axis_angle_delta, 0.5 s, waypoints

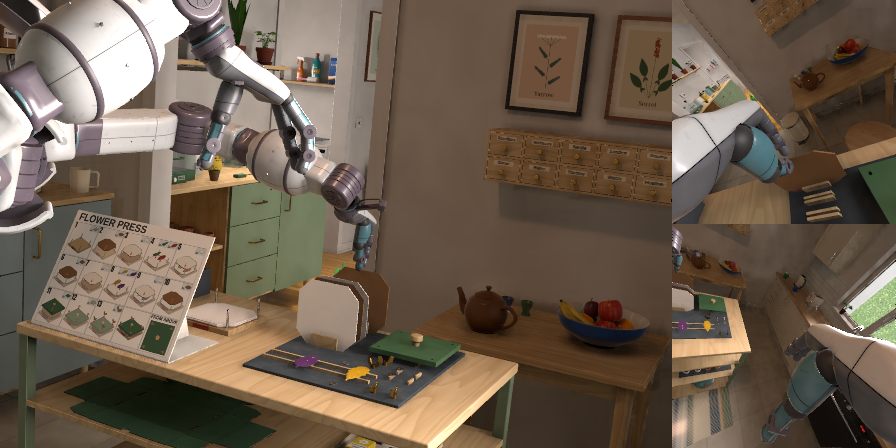R 392 -514 532, 1 -1 -100, 100 0 1, 119, tips 21 -14 152, 30 130 154, 6 130 155. L 881 229 191, 8 8 -99, -59 -80 -11, 0, tips 21 -44 153, 24 -73 155, 9 -55 93. Base. Camera 69 -1783 687, 34 92 -18, 94 -33 8

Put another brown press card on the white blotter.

right position: 0.0 0.0 0.0; thumb: 0.0 0.0 0.0; index: 0.0 0.0 0.0; middle: 0.0 0.0 0.0
left position: 0.3 0.2 -2.6; rotation: -0.72 0.69 0.01 1.1; gripper: 0.0; thumb: 0.0 0.0 0.0; index: 0.0 0.0 0.0; middle: 0.0 0.0 0.0
base: 0.0 0.0 0.0
